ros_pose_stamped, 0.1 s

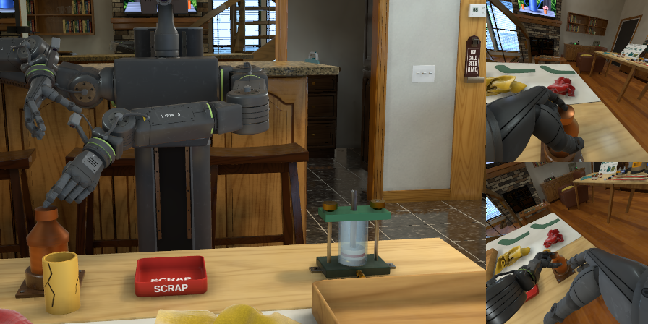R 432 -213 290, 34 70 -62, 72 -62 -31, 81, tips 13 -10 103, 18 89 104, 3 90 105, -11 90 102, -24 88 86. L 597 -206 161, 12 -71 -69, -99 -14 -2, 35, tips 12 -6 104, 12 -72 105, 5 -36 62, -8 -34 54, -18 -33 49. Base. Camera 1762 73 447, -98 7 -19, 8 100 -1
right_pose: {position: {x: 0.4320, y: -0.2132, z: 0.2901}, orientation: {x: -0.844, y: -0.314, z: -0.314, w: 0.299}}
right_gripper: {position: 0.0806}
right_thumb: {thumb_x: 0.0125, thumb_y: -0.0103, thumb_z: 0.1033}
right_index: {index_x: 0.0177, index_y: 0.0890, index_z: 0.1043}
right_middle: {middle_x: 0.0033, middle_y: 0.0896, middle_z: 0.1053}
right_ring: {ring_x: -0.0105, ring_y: 0.0899, ring_z: 0.1022}
right_little: {little_x: -0.0237, little_y: 0.0878, little_z: 0.0858}
left_pose: {position: {x: 0.5969, y: -0.2060, z: 0.1609}, orientation: {x: 0.693, y: -0.605, z: 0.302, w: 0.251}}
left_gripper: {position: 0.0351}
left_thumb: {thumb_x: 0.0124, thumb_y: -0.0064, thumb_z: 0.1043}
left_index: {index_x: 0.0122, index_y: -0.0718, index_z: 0.1053}
left_middle: {middle_x: 0.0051, middle_y: -0.0363, middle_z: 0.0619}
left_ring: {ring_x: -0.0082, ring_y: -0.0339, ring_z: 0.0540}
left_little: {little_x: -0.0177, little_y: -0.0328, little_z: 0.0491}
base: {forward: 0.0000, left: 0.0000, turn_left: 0.000}

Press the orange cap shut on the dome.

right_pose: {position: {x: 0.4317, y: -0.2130, z: 0.2904}, orientation: {x: -0.844, y: -0.314, z: -0.315, w: 0.299}}
left_pose: {position: {x: 0.5947, y: -0.2046, z: 0.1473}, orientation: {x: 0.693, y: -0.605, z: 0.301, w: 0.252}}
left_gripper: {position: 0.0356}
left_thumb: {thumb_x: 0.0125, thumb_y: -0.0061, thumb_z: 0.1043}
left_index: {index_x: 0.0121, index_y: -0.0723, index_z: 0.1053}
left_middle: {middle_x: 0.0051, middle_y: -0.0364, middle_z: 0.0624}
left_ring: {ring_x: -0.0083, ring_y: -0.0339, ring_z: 0.0542}
left_little: {little_x: -0.0177, little_y: -0.0328, little_z: 0.0501}
base: {forward: 0.0001, left: 0.0002, turn_left: 0.000}
